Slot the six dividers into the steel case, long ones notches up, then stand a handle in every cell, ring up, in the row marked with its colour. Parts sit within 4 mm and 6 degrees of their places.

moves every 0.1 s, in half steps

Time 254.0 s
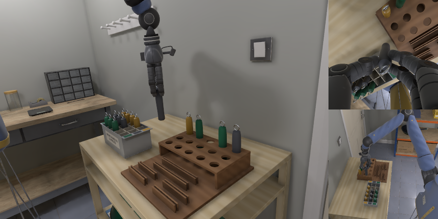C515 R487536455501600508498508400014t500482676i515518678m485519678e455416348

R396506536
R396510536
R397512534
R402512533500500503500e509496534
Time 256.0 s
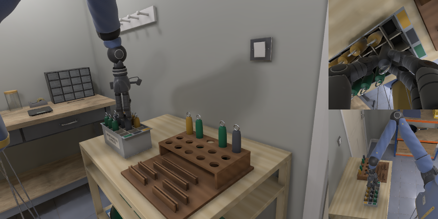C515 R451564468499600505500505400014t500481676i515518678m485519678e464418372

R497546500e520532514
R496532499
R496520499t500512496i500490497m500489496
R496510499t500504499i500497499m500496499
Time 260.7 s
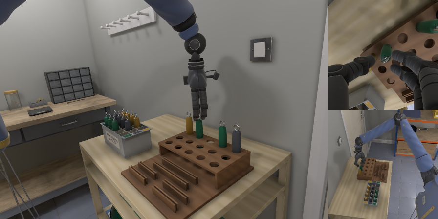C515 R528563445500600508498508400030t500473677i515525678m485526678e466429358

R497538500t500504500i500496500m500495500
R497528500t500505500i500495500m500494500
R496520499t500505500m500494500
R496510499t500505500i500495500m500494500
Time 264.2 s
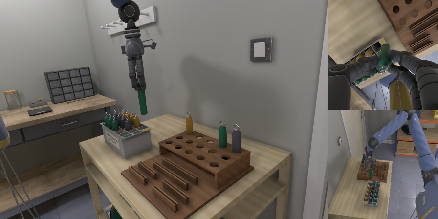C515 R470528456501600507500507400015t500481676i515518677m485518678e451410347

R386502521
R390508519
R407528516
R428546514
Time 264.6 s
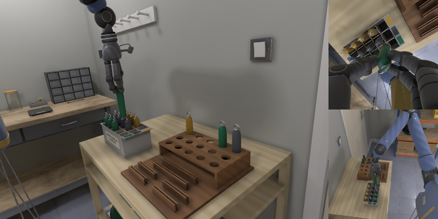C515 R448531460501600507500507400015t500481676i515518677m485518678e450406352

R458552509
R483546503500500503500
R493528499
hold
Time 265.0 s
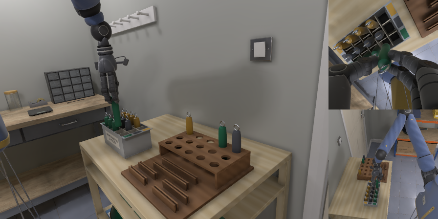C515 R443541461500600506500506400015t500481676i515518677m485518678e453408357

R494496500
hold
hold
hold
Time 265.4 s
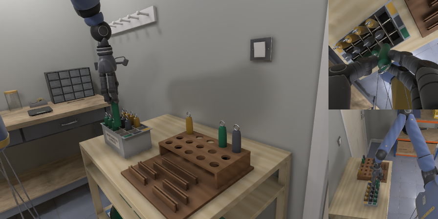C515 R442541461500600506500506400015t500481676i515518677m485518678e454408357

R499498501
R499500501
hold
hold
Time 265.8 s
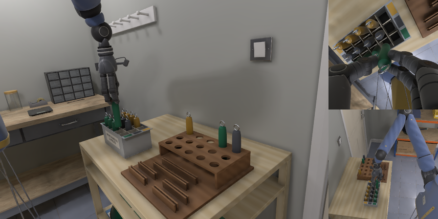C515 R442541461499600506500506400015t500481676i515518677m485518678e454408358

R496496499
hold
R497506500500498500500
R497524500500496497500e517522503
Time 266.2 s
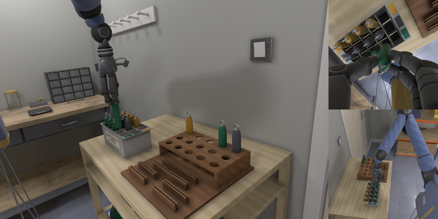C515 R442543461500600506501506400015t500481676i515518677m485518678e454409358

R499538499
R499546499501498499500
R497556500
R494570500
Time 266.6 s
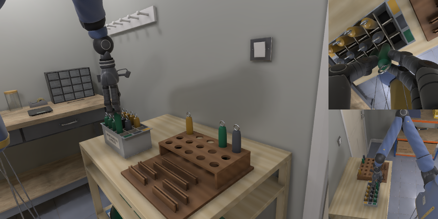C515 R443555461500600507502507400015t500481676i515518677m485518678e459414362

R496576499
R497572500
R497556500
R496538499
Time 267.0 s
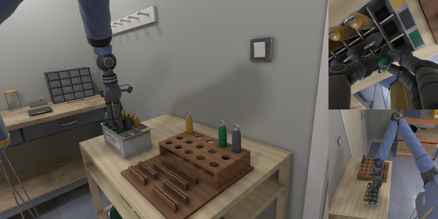C515 R442570461500600507502507400015t500481676i515518677m485518678e465421369

R496520499t500507497i500494498m500494498
Rt500499500i500499500m500499500
Rt500498500i500502500m500502500
Rt500498500i500503500m500503500
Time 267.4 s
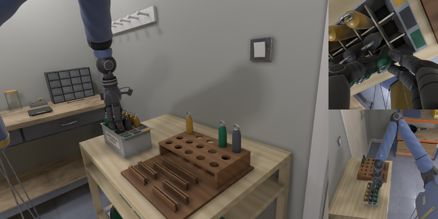C515 R442571461501600507502507400018t500478676i515519678m485519678e466422370

Rt500498500i500504500m500504500
Rt500498500
hold
Ri500501500m500502500
Rt500499500i500501500
Ri500501500
Rt500499500i500501500m500501500
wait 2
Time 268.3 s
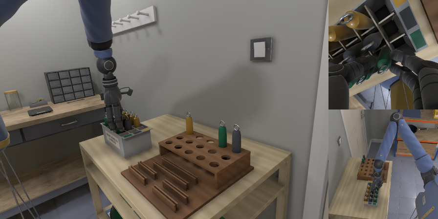C515 R442572461500600507502507400026t500475676i515523678m485524678e466422370

R497476500
R497450500t500498500i500502500m500501500e485486472
R496422499e475474459
R497402497m500501500e464464454
